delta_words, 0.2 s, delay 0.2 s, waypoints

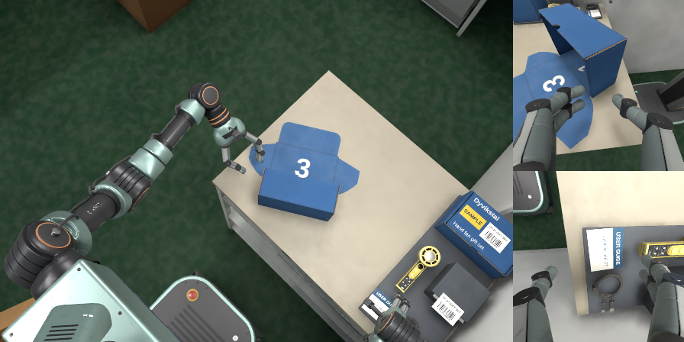R 338 1343 -11, 12 99 12, 67 -17 72, 120, tips 0 -69 146, 12 68 147, -12 68 146. L -18 1318 414, 51 62 -60, -79 6 -61, 39, tips 0 29 145, 12 -27 147, -12 -28 147. Base. Camera 2234, 0 96 28, 100 0 0

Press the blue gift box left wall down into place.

R down 1 near 1 tipaway 0 open 1t500500500i500501500m500501500 L right 47 down 12 near 9 tipaway 5 cw 5 tipleft 7 open 1t500500500i500500500m500499500 B500499500
